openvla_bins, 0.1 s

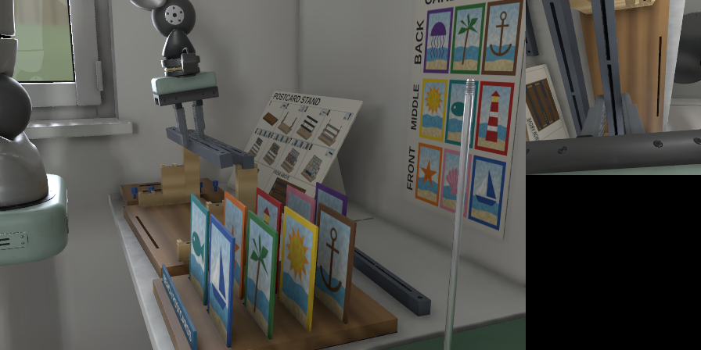R -131 -67 960, 12 96 27, -91 21 -35, 19. Base. Camera 348, 0 -98 -22

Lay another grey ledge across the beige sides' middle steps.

124 138 140 129 128 127 0 128 128 128
